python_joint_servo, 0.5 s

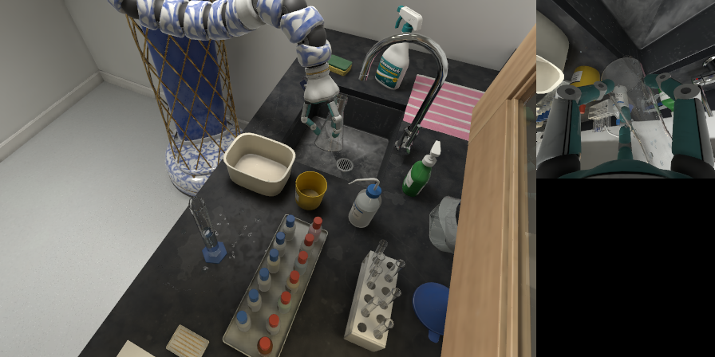R joints -11 18 -25 16 -44 -32 -35, 812 293 1044, 47 11 -88, 33 90 29, 53, tips 0 -26 145, 34 18 146, -34 18 146. Torso joints 660. Camera 1324 -68 1656, -54 20 -82, 33 94 1
arm.servo_j([-0.187, 0.310, -0.440, 0.277, -0.762, -0.557, -0.612])
arm.gripper.move(0.053)
arm.move_thumb(0.000, -0.026, 0.145)
arm.move_index(0.034, 0.018, 0.146)
arm.move_middle(-0.034, 0.018, 0.146)
torso.move(0.660)

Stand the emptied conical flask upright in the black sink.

arm.servo_j([-0.203, 0.303, -0.384, 0.215, -0.531, -0.495, -0.128])
arm.gripper.move(0.038)
arm.move_thumb(0.000, 0.001, 0.130)
arm.move_index(-0.009, -0.005, 0.121)
arm.move_middle(0.008, -0.005, 0.122)
